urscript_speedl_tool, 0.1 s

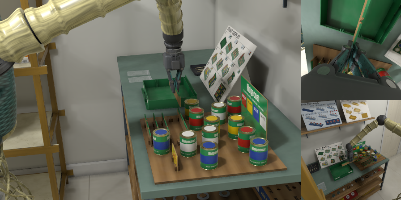R 70 617 1660, 0 100 -2, 99 0 12, 2. Base. Camera 1574, -2 37 93, 100 5 0

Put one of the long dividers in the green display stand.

speedl(in_tool([0.225, 0.038, 0.000, 0.00, 0.00, 0.00]), a=5)
rq_move(255)
set_base([0.000, 0.000, 0.00])
